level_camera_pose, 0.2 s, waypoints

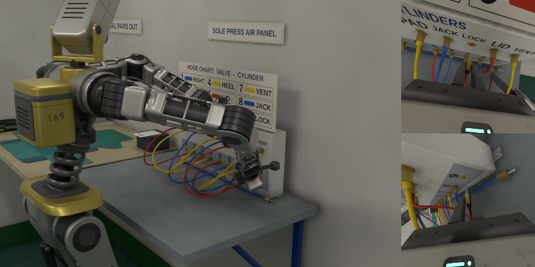R 168 548 1482, 11 55 83, 41 74 -54, 15. L 99 444 1577, 47 81 35, 61 0 -80, 15. Base. Camera 617, 0 25 97, 100 -1 0
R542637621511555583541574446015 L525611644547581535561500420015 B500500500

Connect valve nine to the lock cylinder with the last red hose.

R543637621511555583540574446000 L526611645547581536561500421000
